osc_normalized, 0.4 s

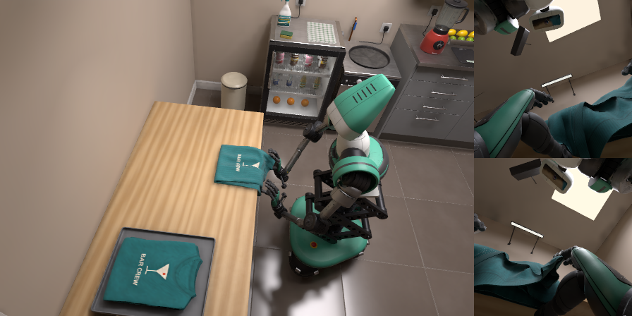R 469 -94 -29, 88 21 42, -40 -15 90, 96, tips 15 -13 122, 21 105 124, 4 106 125, -12 107 122, -28 103 103. L 467 91 -29, 88 -22 42, 39 -17 -90, 96, tips 15 13 123, 21 -106 124, 4 -106 125, -13 -107 121, -28 -104 103. Base. Camera 537 1141 1364, 5 -66 -75, -99 -13 5

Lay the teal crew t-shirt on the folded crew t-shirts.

[0.067, 0.001, 0.005, 0.000, 0.000, 0.000, -1.00, 0.000, 0.000, 0.000, 0.000, 0.000, 0.000, 0.000, 0.000, 0.000, 0.000, 0.000, 0.000, 0.000, 0.000, 0.000, 0.069, 0.001, 0.006, 0.000, 0.000, 0.000, -1.00, 0.000, 0.000, 0.000, 0.000, 0.000, 0.000, 0.000, 0.000, 0.000, 0.000, 0.000, 0.000, 0.000, 0.000, 0.000, 0.000, 0.000, 0.000]
